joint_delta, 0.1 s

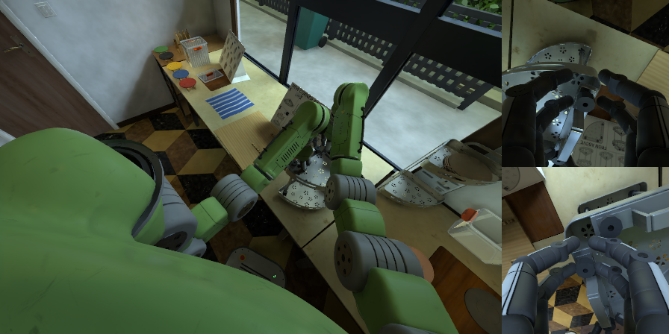R joints -16 50 10 53 120 148 -88, 648 -38 321, 0 0 -100, -72 -69 0, 8, tips 18 -13 145, 18 11 145, -18 18 147, -18 -18 147. L joints -20 -7 83 38 117 152 37, 500 44 320, 0 0 -100, 18 98 0, 28, tips 18 22 146, 18 -22 147, -18 -23 146, -18 23 146. Torso joints 826. Base. Camera 96 31 898, 47 24 -85, 45 -89 0

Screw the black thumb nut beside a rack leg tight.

R501484501526478526727492t500509496i500488494m500481492r500520492 L491510492495506493770491t500495500i500505500m500504500r500495500 T501 B500500500
